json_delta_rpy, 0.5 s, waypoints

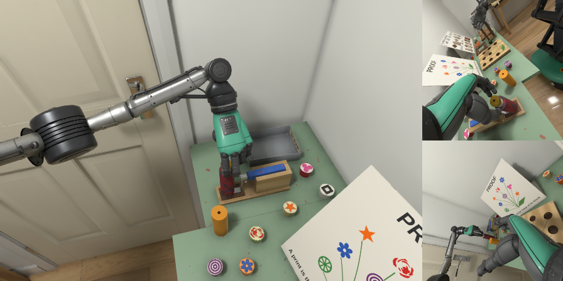R 440 -46 241, -13 99 10, 95 15 -26, 96, tips 15 -12 123, 21 106 124, 4 106 125, -13 107 122, -28 104 102. L 546 366 152, 0 2 -100, -5 100 2, 34, tips 15 -22 124, 24 -71 125, 6 -72 126, -10 -40 66, -21 -39 59. Base. Camera 473 -11 691, 7 65 -76, 98 -19 -7

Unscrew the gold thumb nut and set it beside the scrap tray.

{"right": {"position": {"x": -0.3, "y": 0.1, "z": 0.1}}, "left": {"position": {"x": 0.2, "y": 0.3, "z": -0.5}, "grip": 0.23, "thumb": {"thumb_x": 0.1, "thumb_y": -5.9, "thumb_z": 0.0}, "index": {"index_x": 0.0, "index_y": 6.1, "index_z": 0.0}, "middle": {"middle_x": 0.3, "middle_y": 7.3, "middle_z": -0.9}, "ring": {"ring_x": 0.0, "ring_y": 0.0, "ring_z": 0.2}, "little": {"little_x": 0.2, "little_y": 0.0, "little_z": -0.7}}, "base": {"forward": -0.1, "left": -0.2, "turn_left": 0.0}}
